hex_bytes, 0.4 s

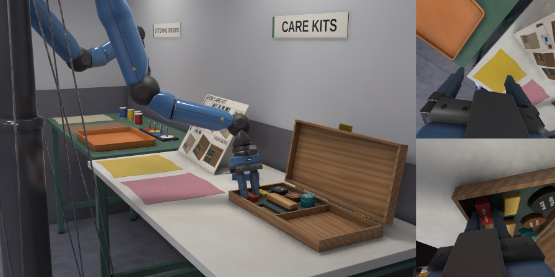R 132 489 1497, 16 94 -30, 89 0 46, 32. L -312 213 2200, 0 100 0, 84 0 -54, 94. Base. Camera 525, 0 20 98, 100 0 0

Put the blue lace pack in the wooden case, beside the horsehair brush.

7F18336CE7E48007AFA8F800800800800800800000800800800
